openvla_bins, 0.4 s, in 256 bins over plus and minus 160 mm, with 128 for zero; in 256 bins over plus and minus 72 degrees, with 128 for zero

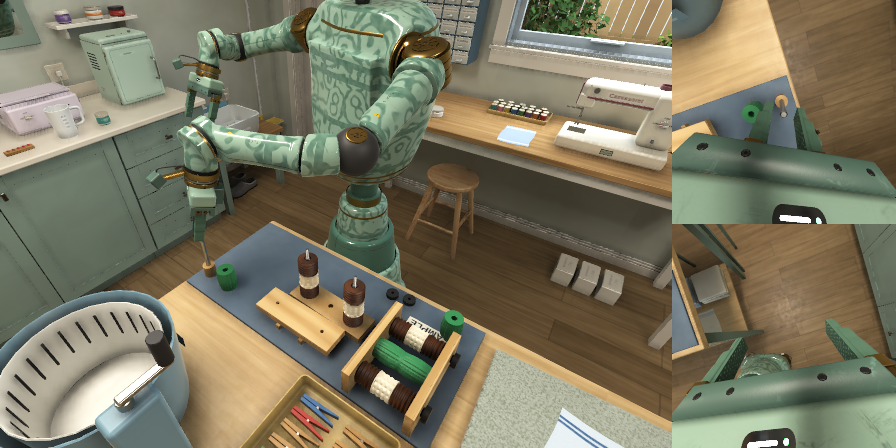R -410 -317 1100, -30 90 30, -73 -42 53, 110. L -301 14 804, -23 82 52, -37 -57 73, 30. Base. Camera 650, 0 -79 -62

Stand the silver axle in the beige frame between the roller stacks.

128 128 128 128 128 128 255 128 135 132 128 128 129 1 128 128 128
